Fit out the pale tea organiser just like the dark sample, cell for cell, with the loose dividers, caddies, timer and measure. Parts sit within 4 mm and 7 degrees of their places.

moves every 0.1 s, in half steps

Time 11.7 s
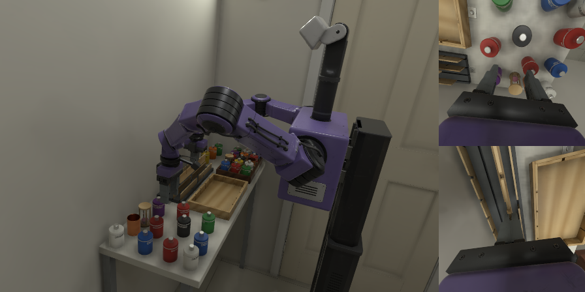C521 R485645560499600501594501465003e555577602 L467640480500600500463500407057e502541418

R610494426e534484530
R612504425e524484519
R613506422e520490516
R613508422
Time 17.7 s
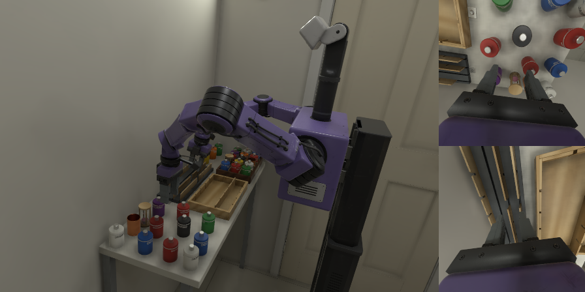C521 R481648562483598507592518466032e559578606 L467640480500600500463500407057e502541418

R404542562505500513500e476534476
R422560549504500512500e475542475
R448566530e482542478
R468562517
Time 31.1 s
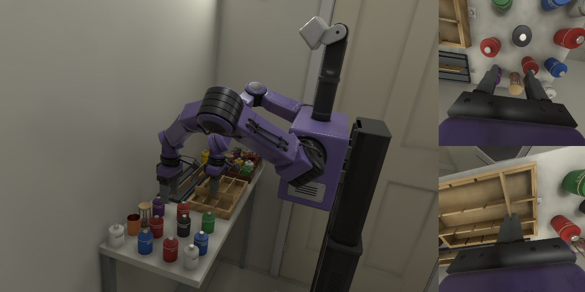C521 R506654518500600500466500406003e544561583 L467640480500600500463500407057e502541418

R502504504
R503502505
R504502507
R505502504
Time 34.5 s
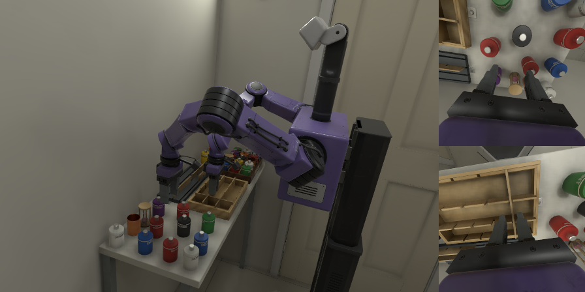C521 R505650520500600500475500403024e545561585 L467640480500600500463500407057e502541418

R435452548500416500500e510522527
R429482554502406499500e501542520
R426498553502404499500e495552512
R426504553500404500500
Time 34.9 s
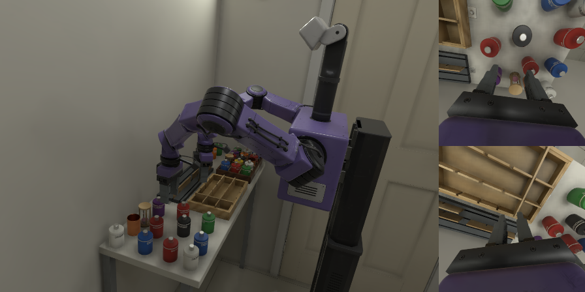C521 R492644528500600500530500404024e546567589 L467640481500600500463500407057e502541418

R426506553500404500500
R427514555501404502500e491552496
R426524553501404502500e490554490
R436544545501416502500e488560486 Le500502500
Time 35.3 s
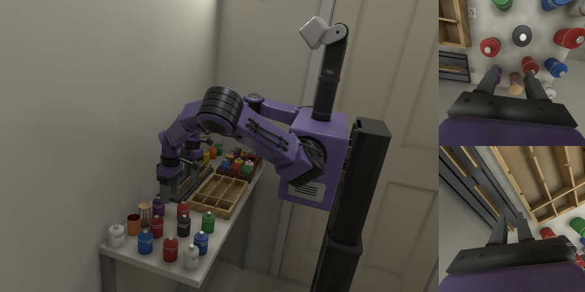C521 R479646538500600500579499438024e544576589 L467640480500600500463500407057e502541418

R451564535501434502500e491556482
R471576522501458502500e494554485
R485574510e494546485
R495556503
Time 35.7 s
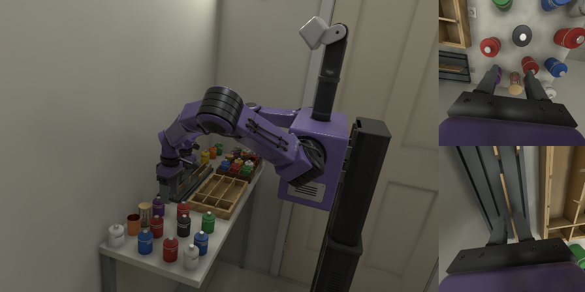C521 R472658543501600500594499466024e543585585 L467640481500600500463500407057e502541418

hold
R499510498
hold
hold
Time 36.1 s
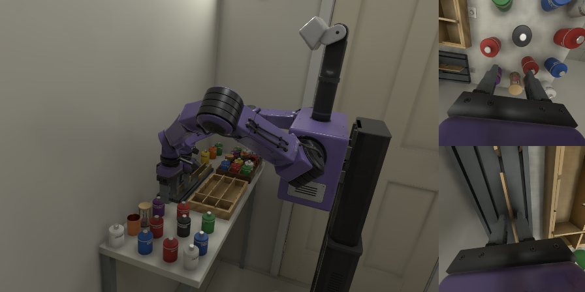C521 R472662543500600500594500466024e542587585 L467640480500600500463500407057e502541418

hold
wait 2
R501500502500500500476
hold
hold
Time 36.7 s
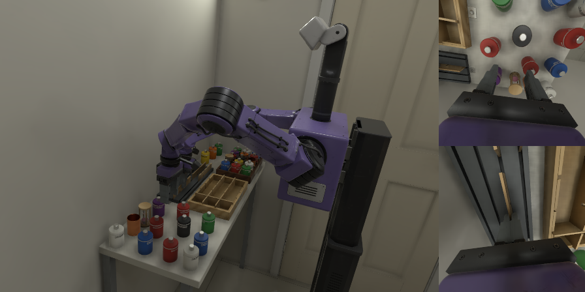C521 R472662543500600500594500466003e542587585 L467640480500600500463500407057e502541418

hold
R502482499
R504452498500502500500
R510428497500512500500
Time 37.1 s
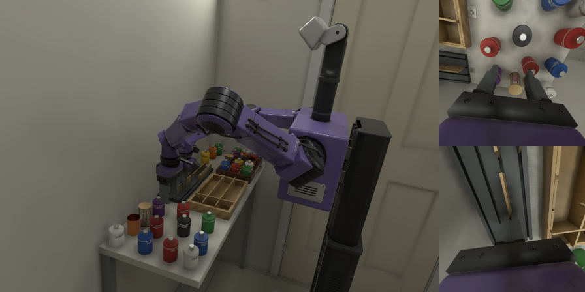C521 R472659543500600500594500465003e543585586 L466640481500600500463500407057e502542418

R521424493500528500500e509454520
R531440490500540500500e511462521
R536460487499544498500
R537476489499546498500
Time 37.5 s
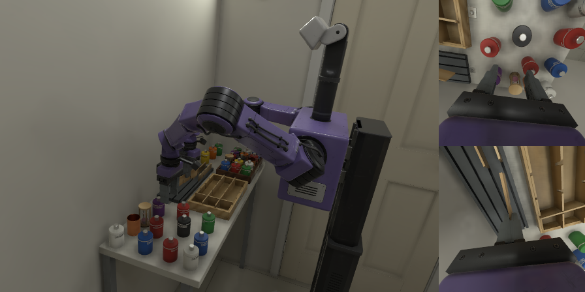C521 R477648542499600500585501447003e545578589 L467640480500600500463500407057e502541418

R539488488499546498500
R537494489500548500500
R539498488500546500500e513482516
R539500488499546498500e512486514
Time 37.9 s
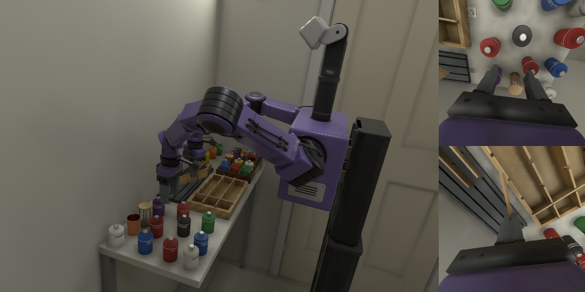C521 R484646539499600500565501424003e547573592 L467640480500600500463500407057e502541418

R537500489499546498500e511484512
R537500489499548498500e509480509
R537500489500548500500e509480509
R537500489500546500500
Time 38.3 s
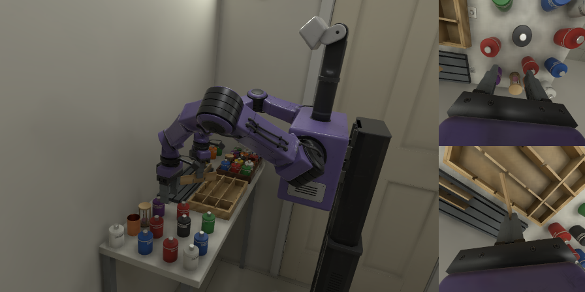C521 R491646537499600500540500408003e549570594 L467640480500600500463500407057e502541418

R537502489500546500500
R537502489499546498500
R539502488499546498500
R537500489500546500500e509480504
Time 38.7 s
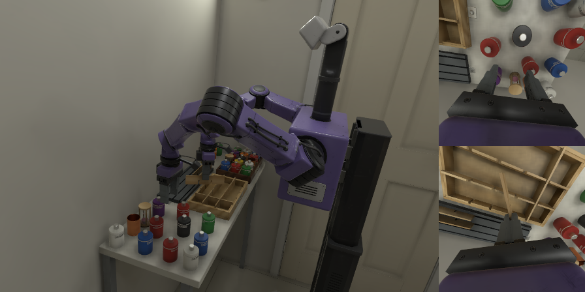C521 R498647535500600500512500401003e550565595 L467640480500600500463500407057e502541418

R537500489500546500500e509482504
R537502489500546500500e508482502
R539502488499546498500e507480501
R535508488499542498500e504484498
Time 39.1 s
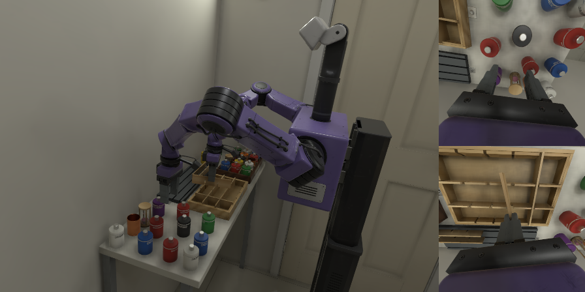C521 R504647533499600500483500401003e552562596 L467640481500600500463500407057e502542418

R529518491499536498500e502490499
R520520494500524500500e499498498
Re499500498
hold
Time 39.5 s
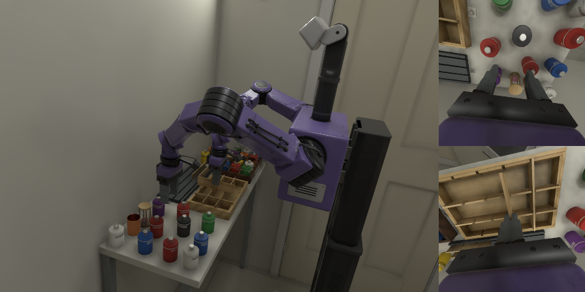C521 R508650532500600500466500406003e552561595 L467640480500600500463500407057e502542418

R500500500
hold
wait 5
R512512493500502500500
R522524490
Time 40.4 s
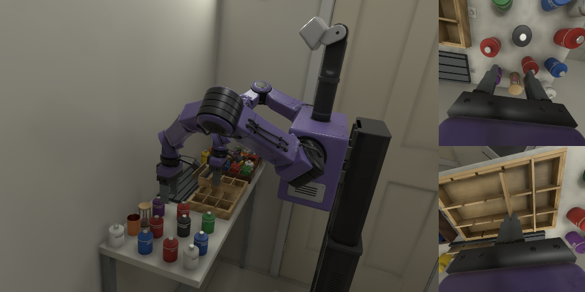C521 R509651532500600500466500406003e552561595 L467640481500600500463500407057e502542418

R519526490
R509518495
R502510499
R502504504
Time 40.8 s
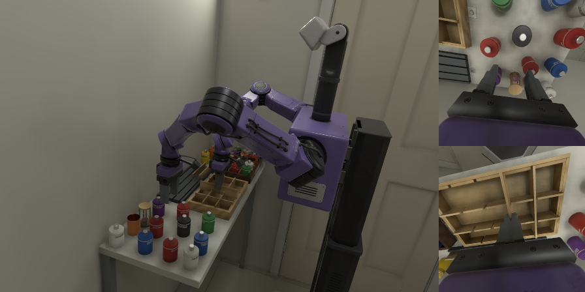C521 R511654531500600500466500406003e551562595 L467640480500600500463500407057e502542418

R501502506e504506507
R502504508e505506509
R503502505e502504504
R504500500
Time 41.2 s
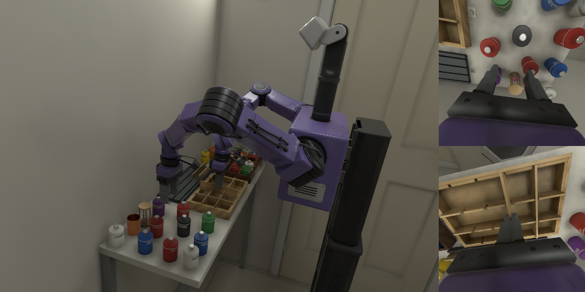C521 R511654531499600499466499406003e552563596 L466640480500600500463500407057e502542418

R504500498
R502500495
R499500494
R498500492
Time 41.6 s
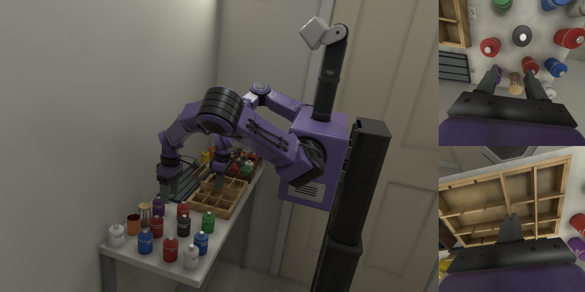C521 R512655531500600500466500406003e551562595 L467640481500600500463500407057e502542418

R498502496
R498504501
hold
hold
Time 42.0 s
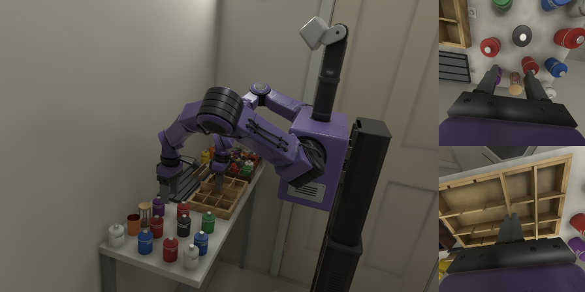C521 R511655531500600500466500406003e551563595 L467640480500600500463500407057e502542418

hold
R500512500
R500526500
R500536500e492522498
R500534500e493524499
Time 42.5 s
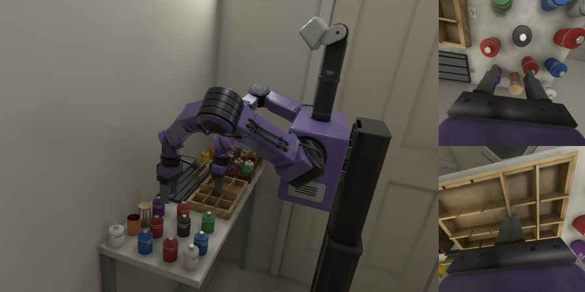C521 R511659531500600500466500406003e550565594 L467640480500600500463500407057e502542418

R501522502
hold
hold
hold
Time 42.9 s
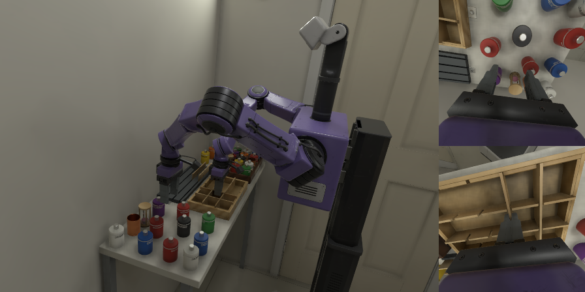C521 R512662531500600500466500406003e550567595 L467640480500600500463500407057e502541418

hold
R500502500500500500521
hold
hold
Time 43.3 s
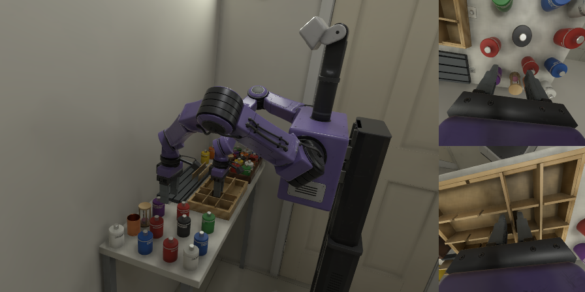C521 R512662531500600500465500406024e550567594 L467640480500600500463500407057e502541418

hold
R500494500
R500470500500498500500
R498440505500496500500
R494408519500484500500e532456522
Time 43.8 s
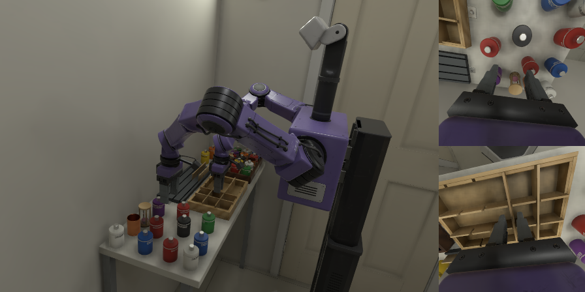C521 R511655532500600500467500406024e551564595 L466640480500600500463500407057e502541418

R488394538500468500500e544464536
R481404567500444500500e553484549
R475428590502426499500e556502554
R470460606501414497500e554524555
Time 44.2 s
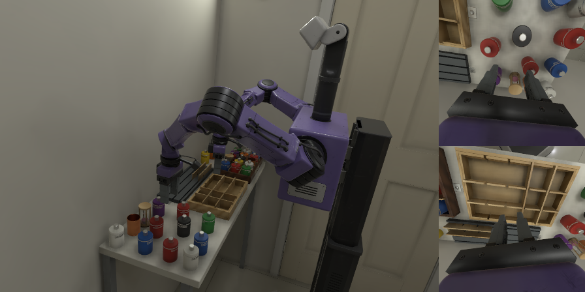C521 R508639544499600500502500400024e560560603 L467640480500600500463500407057e502541418

R468486610501410497500e550536551
R468504610502408499500e544546545
R470514609500408500500
R470520609500408500500
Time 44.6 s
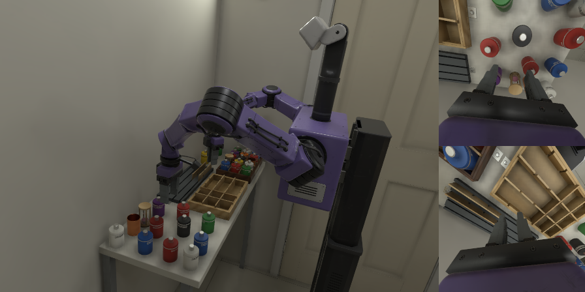C521 R502640563500600499556499417024e568567611 L467640480500600500463500407057e502541418

R470528609501410502500
R472544601503418501500e517548516
R476562587503428501500
R482576564501446502500
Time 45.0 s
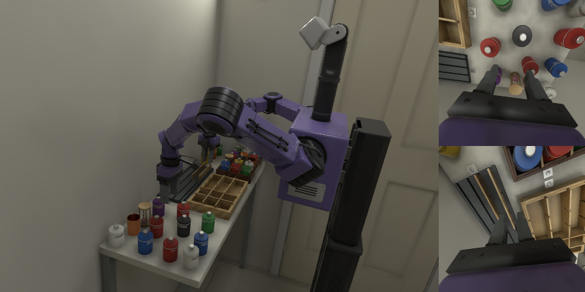C521 R497648581500600500589499454024e572575615 L467640481500600500463500407057e502542418

R487582543501464502500
R493576522501480502500
R498564508e493534495
R498540501
